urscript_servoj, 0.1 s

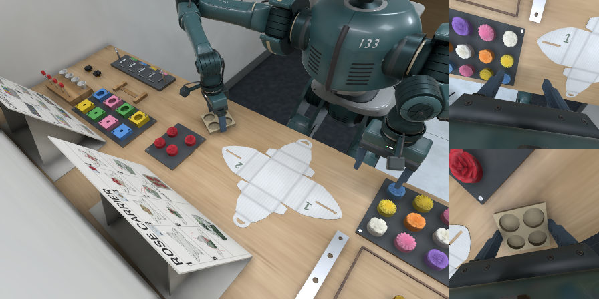R joints 118 71 -123 131 -87 80 -96, 336 -279 15, 0 0 -100, -45 -89 0, 91. L joints 127 58 -110 128 -69 88 -114, 338 216 118, 1 1 -100, 0 -100 -1, 79. Torso joints 255. Base. Camera 806 226 659, -45 -47 -76, -64 76 -9
servoj([2.0631, 1.2388, -2.1439, 2.2874, -1.5246, 1.3904, -1.6708]) # right
rq_move(43) # right
servoj([2.2103, 1.0124, -1.9267, 2.2375, -1.2008, 1.5327, -1.9857]) # left
rq_move(72) # left
set_torso([0.255])
set_base([0.000, 0.000, 0.0000])

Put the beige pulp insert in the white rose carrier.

servoj([2.0869, 1.2387, -2.1197, 2.2862, -1.4884, 1.4216, -1.6740]) # right
rq_move(61) # right
